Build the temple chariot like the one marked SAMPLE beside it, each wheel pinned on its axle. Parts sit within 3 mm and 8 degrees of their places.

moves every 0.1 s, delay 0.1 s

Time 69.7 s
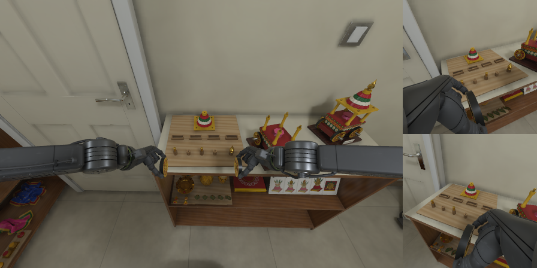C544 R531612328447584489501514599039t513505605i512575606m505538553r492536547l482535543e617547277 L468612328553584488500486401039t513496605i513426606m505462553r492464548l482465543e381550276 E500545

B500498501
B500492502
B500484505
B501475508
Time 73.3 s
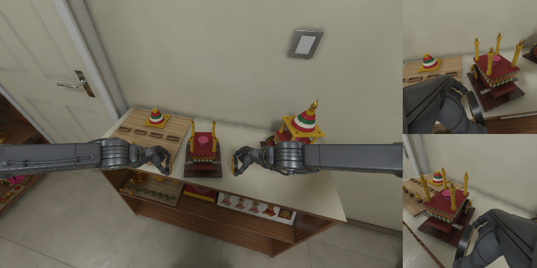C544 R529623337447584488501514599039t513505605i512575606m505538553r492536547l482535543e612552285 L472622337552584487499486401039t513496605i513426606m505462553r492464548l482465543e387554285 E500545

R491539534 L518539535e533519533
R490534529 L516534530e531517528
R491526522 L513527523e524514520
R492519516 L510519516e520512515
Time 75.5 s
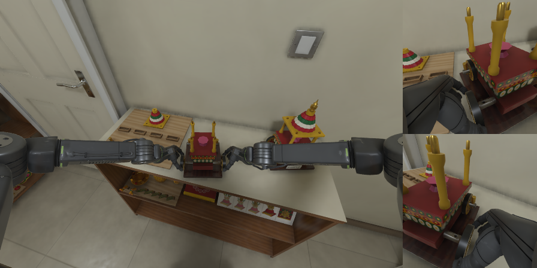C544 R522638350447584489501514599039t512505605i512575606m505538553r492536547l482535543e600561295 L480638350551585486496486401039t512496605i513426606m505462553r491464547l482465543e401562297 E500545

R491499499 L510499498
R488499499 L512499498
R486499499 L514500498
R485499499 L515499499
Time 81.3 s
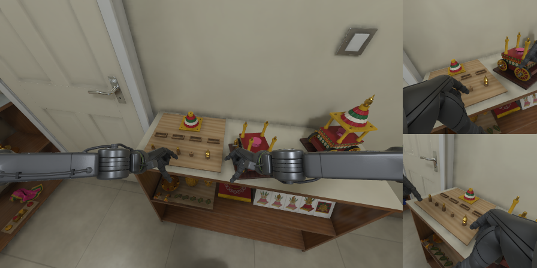C544 R523615329450587495490500599051t513495604i512580606m505537562r492534555l483533550e610552284 L475614329550587494489500401052t512505605i513417606m505464562r492467555l482467550e381554284 E500545

B526558489
B527556489
B525552490
B522547491
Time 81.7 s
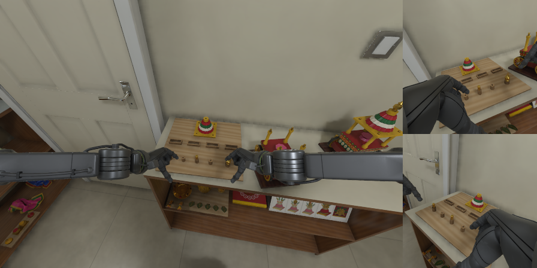C544 R524615328450587495490500599051t513495604i512580606m505537562r492534555l483533550e612552283 L476614329550587494489500401052t512505605i513417606m505464562r492467555l482467550e382554284 E500545

B517539492
B513528494
B507516497
hold
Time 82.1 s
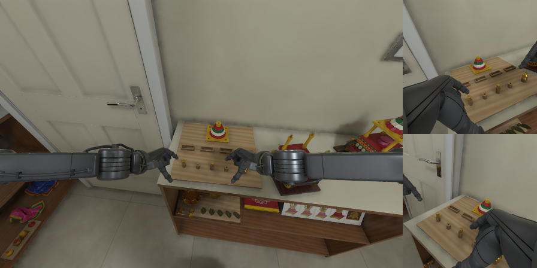C544 R525615328451587495490500599051t513495604i512580606m505537562r492534555l483533550e616552281 L477615328550586494489500401052t512505605i513417606m505464562r492467555l482467550e386554282 E500545

hold
hold
hold
hold
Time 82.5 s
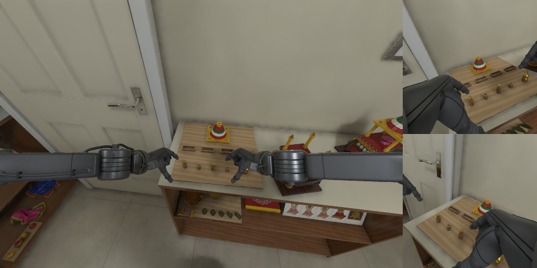C544 R523615328450586495490500599051t513495604i512580606m505537562r492534555l483533550e613552282 L476614329549587494489500401052t512505605i513417606m505464562r492467555l482467550e384554282 E500545

hold
hold
hold
R502503508t500503501i500504499 L499502506t501499500i500501500
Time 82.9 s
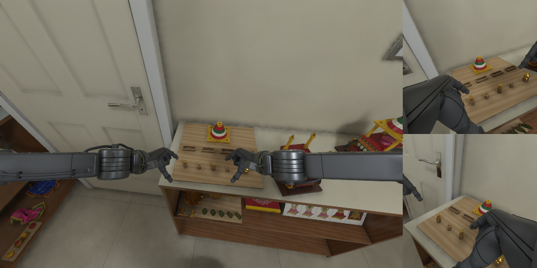C544 R524615328450587495490500599051t513495604i512580606m505537562r492534555l483533550e614552282 L476614329550587494489500401052t512505605i513417606m505464562r492467555l482467550e385554282 E500545

R502508520t500509501i500499499 L496505516t501493500i500506500
R503515536t500513500i500493499 L491510528t500489500i500511500
R502521547 L489514538t500489500i500510500
R500528548t500509499 L487518546t500490500i500510500
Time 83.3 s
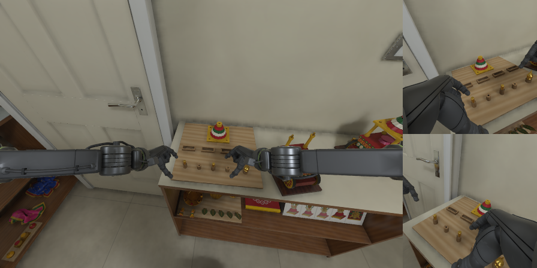C544 R524618336450587495490500599038t513505605i512574607m505537562r492534555l483533550e611552286 L475617335550587494489500401039t513496605i513426606m505464562r492467555l482467550e386554284 E500545

R495532541t500510500i500494499 L488521549t500490500i500510500e518500521
R492530526t500510500i500489500 L493524541t500491500i500511500e520503522
R490525512t500508500i500489500 L500526530t500492500i500505500
R492516502t500501500i500497500 L506525516t500501499i500504499
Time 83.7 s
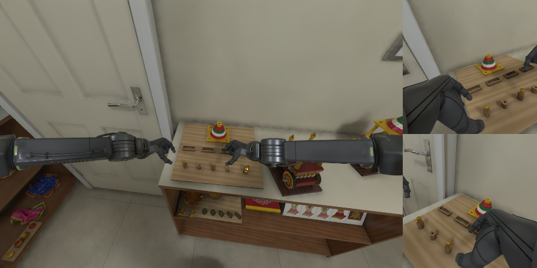C544 R523628348450587494490501599022t513517604i513565606m505537562r492534555l483533550e604557292 L471624349550587494489499401021t513485605i513438606m505464562r492467555l482467550e392554290 E500545

Rt500508499i501492499m500500499r500500499l500500499 L508521506t501494499i501510498m500500499r500500499l500500499
Rt500502500i500496500m500500501r500500501l499500500 L506512501t500497500i500502500m500499500r500500501l500501500
Rt500504499i500493499m499500500r499500500l500500499 L504506499t500494499i500504499r500499500
Rt500498500i499500500m500500501r500500501l500500501 Lt499500500i499497500m500500501r500500501
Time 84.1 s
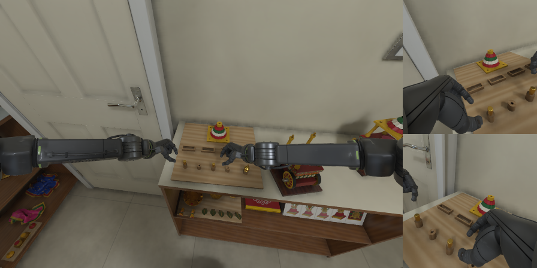C544 R521631348450587495490500599013t513522604i513558605m505537562r492534555l482533550e603559293 L473630352549587494489500401014t513480604i513444605m505463562r492467555l482467550e394559292 E500545

Ri500501500 Li499498500
Lt500501501
Ll500499500
R497502499l500500499 L503502498
R491508499 L509508497
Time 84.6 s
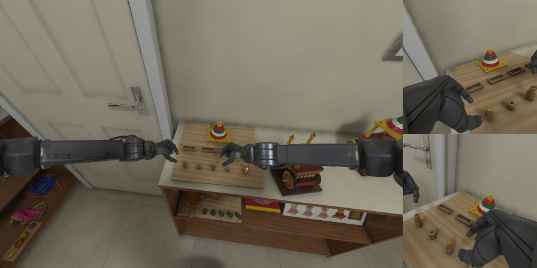C544 R521631348450587495490500599015t513520604i513558605m506537563r492534556l482533551e603560293 L474631352550587494489500401015t513480605i512442605m505463563r492467556l482467550e395559292 E500545

R485513499 L514513497
R482516498 L517516496500499500500
R482515498 L517515497
R484512498e487511508 L515512497
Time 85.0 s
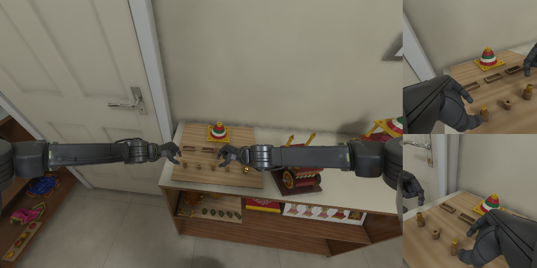C544 R517635348450587495490500599015t513520604i513558605m506537563r492534556l482533550e600564295 L478635352549587494489500401015t513480605i512442605m505463563r492467556l482467550e397565294 E500545

R488508498 L511508497
R493504498 L507504498
hold
hold
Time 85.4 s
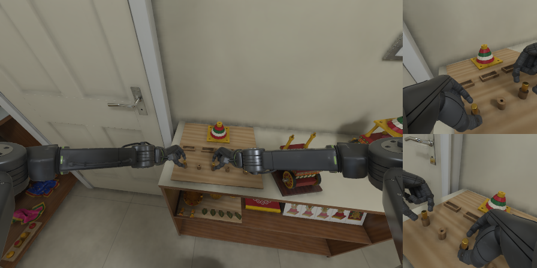C544 R513638348450587495490500599015t513520604i513558605m506537563r492534556l482533550e597566297 L482637351550587495490500401015t513480605i512442605m505463563r492467556l482467550e399567295 E500545

hold
hold
Rt500504500i500496500 Lt500494500i500503501
hold
Ri500496500 Lt500494499i501505500
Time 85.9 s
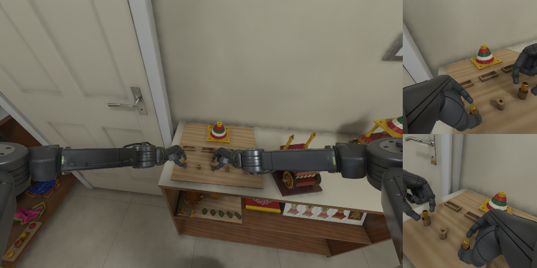C544 R513638348450587495490500599011t513523604i513556605m506537563r492534556l482533550e597566297 L482637351550587495490500401010t513476605i512444606m505463563r492467556l482467550e399567295 E500545

Rt500503500i500496500 Lt500494500i501507500
Rt500503500i500496500 Lt500495500i501507500
Rt500503500i500495500 Lt500496500i500506500
Rt500503500i501495500 Lt500498499i500504499
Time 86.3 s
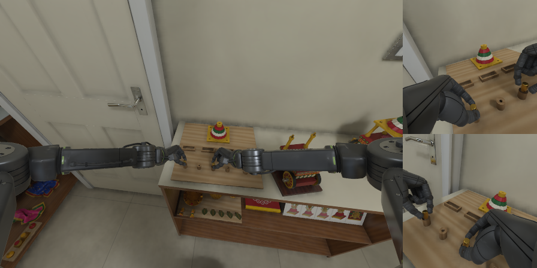C544 R513638348450587495490500599005t513526604i513551605m506537563r492534556l482533550e597566297 L482637351550587495490500401002t513471605i513450606m505463563r492467556l482467550e399567295 E500545

Rt500503500i501495500 Lt500492497i501508497m500500499r500500498l500500499
Rt500503500i500499500 Lt501487495i502512495m500500497l500500498
Rt500503499i500495498m500500499r500500499 Lt501485495i502513495r500500497l501500498
Rt500508497i501490496m500500497r500500498l500500498 Lt502486495m500500497l501499498
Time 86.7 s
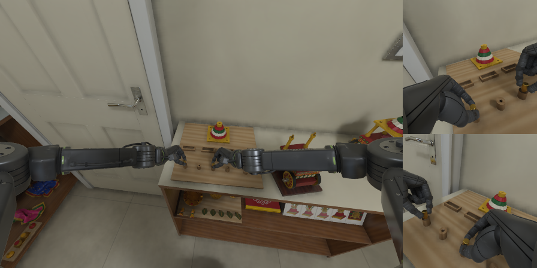C544 R513638348450587495490500599003t513527604i513549606m506537562r492534556l482533550e597566297 L482637351550587495490500401000t512470604i513451605m505463560r492467554l482467548e399567295 E500545

Rt501512496i502486495r500500497l501500498 Lm500500497r500500498l501500498
R500496499i502488495m500500497l501501498 L500496499i503514495r500500498l500500498
R500489499t501513496m500500497r500500498l501501498 L500489499
R500482499t502513496r500500498l500500498 L500482499i502514495m500500497r500500498l500500498
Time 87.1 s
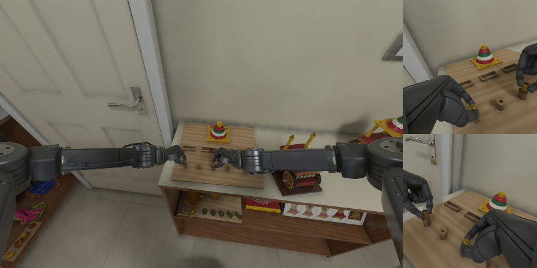C544 R513637348450587495490500599002t513528604i514547605m506537559r492534553l483534547e597565297 L482636351550587495490500401000t513470604i515451606m506463557r492467551l482466546e399567295 E500545

R500477499m500500497r500500498l500500498 L500476498e498482502
R502472495 L499471494r500500498l500499498e494479499
R506467488m500500497r499500498l500500498 L497467486m500500498r500499498e489479494
R512466477 L494466474e481480486
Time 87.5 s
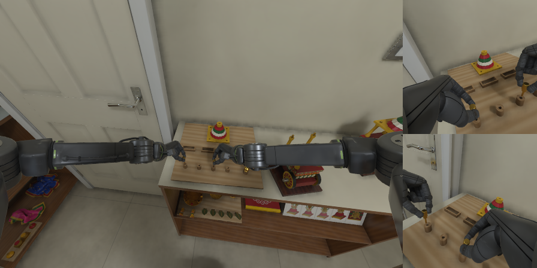C544 R513629347450587495490500599001t513528604i514547605m506537555r492534550l482533545e600560296 L481628350550587495490500401000t513470604i513451606m506463555r492466549l482466544e397561294 E500545

R518467465m500500498r500500498l500501498 L491468460e476484479
R522471457 L490472452500501499500m500499499r500499499l500499499
R523476455 L489476450
R520481460m500501499r500501499l500501499 L491481456
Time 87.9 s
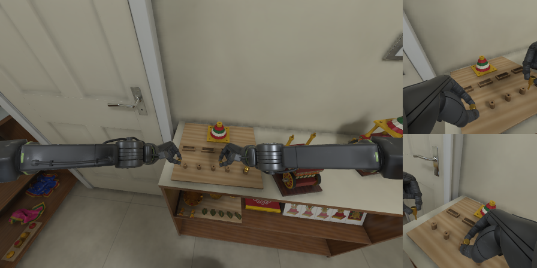C544 R520619335450587495490500600001t513528604i514547605m506537554r492534548l482534543e610555287 L478618337550586495490500401001t513470604i513451606m506462553r492465548l482465543e388557286 E500545

R516486469 L493486465
R511491479 L495491477t502487496r500499499
L497495487
Rr499501499
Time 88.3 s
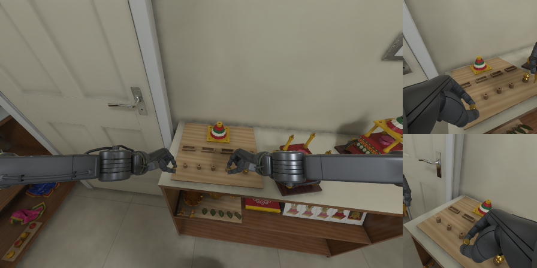C544 R524615328450587495490500600002t513528604i514547605m506538553r492535548l482535542e615554281 L476615328550586495489500401001t513470604i513451606m506462553r492464547l482465543e384556281 E500545

hold
R500499499
hold
B500499500
B498493501
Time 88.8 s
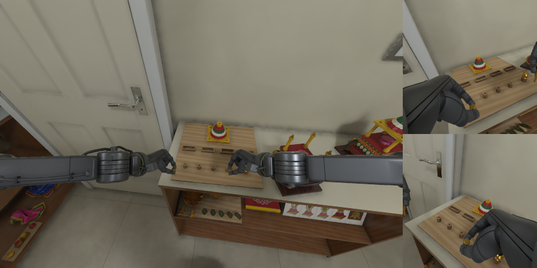C544 R524615327450587495490500599002t513528604i514547605m506538553r491536547l482535542e615553280 L476615327550586494489500401001t513470604i513451606m506462553r492464547l482465543e384556280 E500545

B494482503
B490469505
B487457506
B485449507
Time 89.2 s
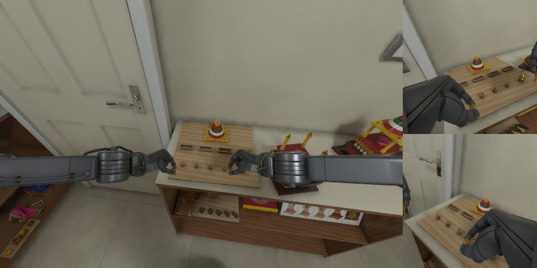C544 R525615327451587495490500599002t513528604i514547605m506538553r491536547l482535542e620553279 L477615327551586494489500401001t513470604i513451606m506462553r492464547l482465543e388556279 E500545

B483443509
L500500500 B482440509
B482440509
B483444509
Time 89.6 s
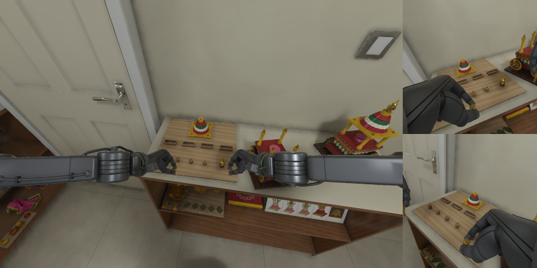C544 R524615327450587495490500599002t513528604i514547605m506538553r491536547l482535542e618553280 L476615327550586494489500401001t513470604i513451606m506462553r492464547l482465543e386556279 E500545

B485451508
B488460506
L497500500500500500500 B491471504
B495484502
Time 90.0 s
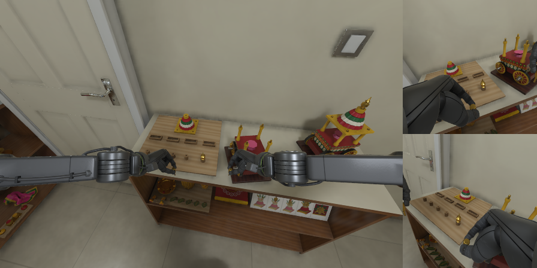C544 R523615328450586495490500599002t513528604i514547605m506538553r491536547l482535542e615553281 L476615328550586495489500401001t513470604i513451606m506462553r492464547l482465543e383556280 E500545

B498493501
B499489502
B498477504
B496463506
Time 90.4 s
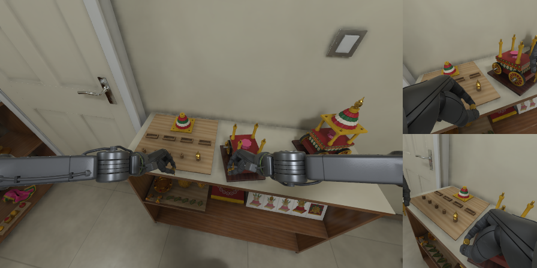C544 R525615327451587495490500599002t513528604i514547605m506538553r491536547l482535542e619553280 L477615328551586494489500401001t513470604i513451606m506462553r492464547l482465543e388556280 E500545

B495453508
B494445509
B494441510
B494440510
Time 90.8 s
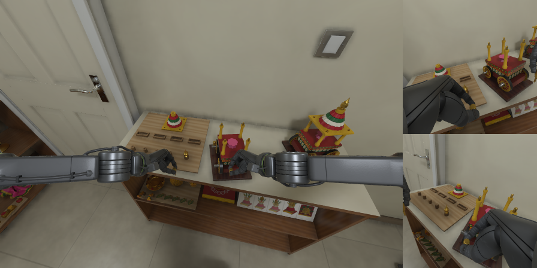C544 R524615327450586495490500599002t513528604i514547605m506538553r491536547l482535542e618553280 L476615327550587494489500401001t513470604i513451606m506462553r492464547l482465543e387556280 E500545

B494443510
B494448509
B495457507
B496468505
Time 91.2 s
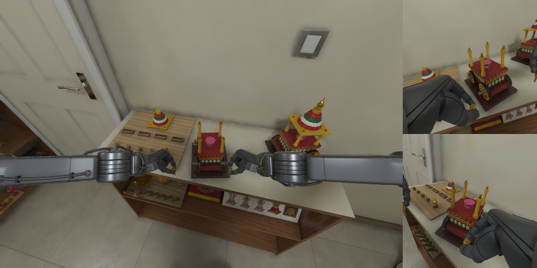C544 R524615327450586495490500599002t513528604i514547605m506538553r491536547l482535542e616553280 L476615327550587494489500401001t513470604i513451606m506462553r492464547l482465543e385556280 E500545

B498481503
hold
hold
hold
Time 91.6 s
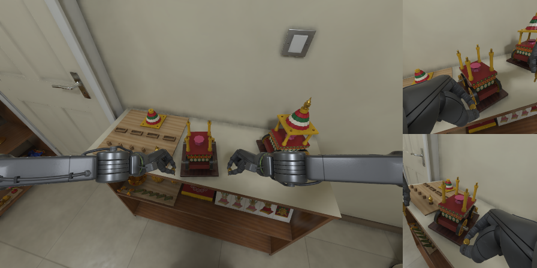C544 R523615327450586495490500599002t513528604i514547605m506538553r491536547l482535542e614553281 L475615328550587494489500401001t513470604i513451606m506462553r492464547l482465543e382556280 E500545

hold
hold
Ri502489496r500501500
hold
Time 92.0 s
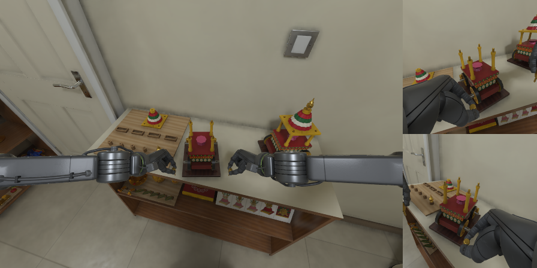C544 R524615327450587495490500599002t513528604i514547605m506538553r491536547l482535542e615553280 L476615327550586494489500401001t513470604i513451606m506462553r492464547l482465543e384556281 E500545

hold
R497501507 L500502507
R495504516500500499500 L502504515
R492508528499500499500 L505508527501500501500
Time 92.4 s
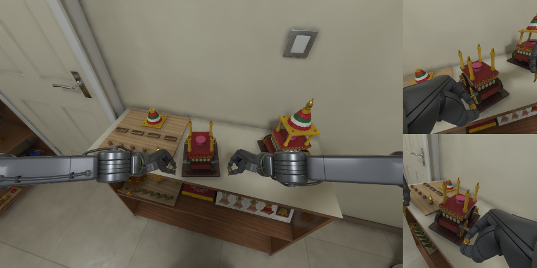C544 R524615328450587495490500599002t513528604i514548605m506538553r491536547l482535542e614553282 L476615329550586494489500401001t513470604i513451606m506462553r492464547l482465543e385556282 E500545

R490510538499500499500 L507510537
R488512545499500499500 L507512544502499501500
R487512547499500498500 L507513545502499501500e524503526
R487514540 L509514538e523502524
